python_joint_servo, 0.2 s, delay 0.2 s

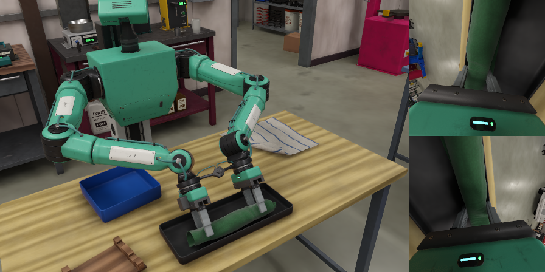R joints 86 24 -93 74 54 -63 -27, 826 -127 34, 62 -3 -78, 78 -3 62, 43. L joints 86 16 -93 68 55 -62 -29, 834 54 35, 62 -3 -78, -78 2 -62, 43. Torso joints 507. Base. Camera 1462 -489 736, -76 44 -48, 53 85 -4
right.servo_j([1.502, 0.416, -1.631, 1.298, 0.937, -1.102, -0.465])
right.gripper.move(0.043)
left.servo_j([1.501, 0.277, -1.629, 1.191, 0.959, -1.077, -0.509])
left.gripper.move(0.043)
torso.move(0.507)
base.move(0.000, 0.000, 0.000)

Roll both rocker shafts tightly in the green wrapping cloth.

right.servo_j([1.517, 0.368, -1.600, 1.169, 1.170, -1.202, -0.636])
right.gripper.move(0.039)
left.servo_j([1.509, 0.216, -1.578, 1.042, 1.175, -1.201, -0.690])
left.gripper.move(0.039)
